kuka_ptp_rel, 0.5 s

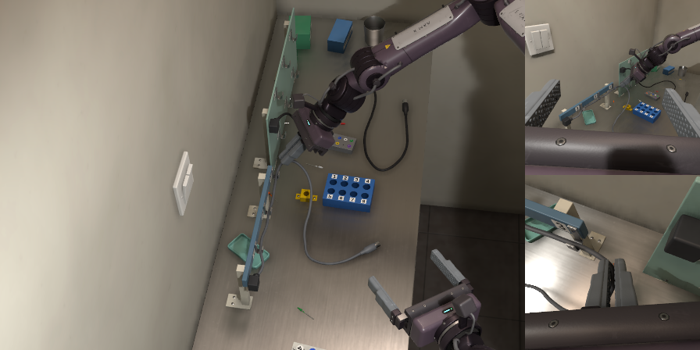R joints 65 75 -94 88 -18 0 -99, 592 -402 939, 65 21 -73, 32 -95 0, 5. L joints -14 27 22 144 -64 7 -131, 387 84 1219, 47 -88 -7, -88 -46 -9, 110. Torso joints 828. Camera 530 819 2381, 6 -63 -77, -100 -1 -7

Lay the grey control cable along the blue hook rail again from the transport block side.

R: PTP_REL {A1 -0.28, A2 -0.47, A3 -1.77, A4 -0.56, A5 2.82, A6 0.42, A7 0.12}
R: GRIP(0.2)
L: PTP_REL {A1 0.22, A2 0.09, A3 0.03, A4 0.10, A5 -0.03, A6 -0.04, A7 0.32}
SET_torso({t1 -1.2})
